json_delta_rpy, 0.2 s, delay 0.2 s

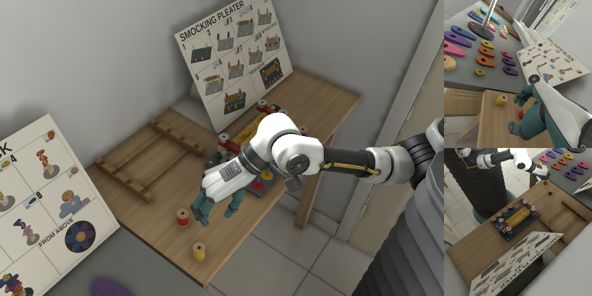R 479 -220 88, 15 4 -99, 95 26 16, 40, tips 15 19 124, 24 74 126, 7 74 125, -10 40 66, -21 39 60. Base. Camera 559 261 789, -12 -69 -71, -99 14 3

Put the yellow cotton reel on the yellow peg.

{"arm": {"position": {"x": 11.0, "y": 10.6, "z": -5.3}, "rotation": {"roll": 0.3, "pitch": -0.1, "yaw": 4.1}}}
